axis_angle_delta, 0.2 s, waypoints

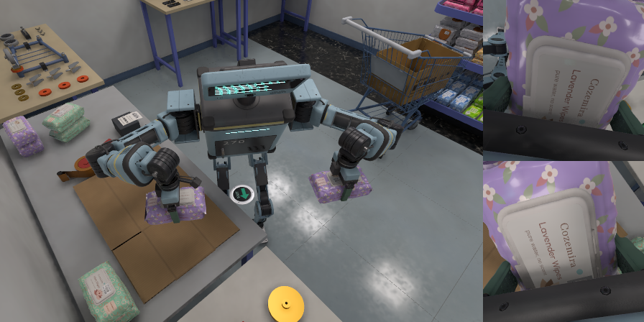R 442 -284 283, 0 0 -100, 100 0 0, 97. L 437 282 281, 2 0 -100, 100 -1 2, 98. Base. Camera 1026 -141 1098, -68 9 -73, 14 99 -1

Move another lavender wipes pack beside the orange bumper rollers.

right position: 0.0 -0.1 0.1; rotation: -0.35 0.45 -0.82 0.2; gripper: 9.3
left position: 0.0 0.0 0.2; rotation: -0.37 -0.66 0.66 0.4; gripper: 9.4
base: 0.0 0.0 0.0
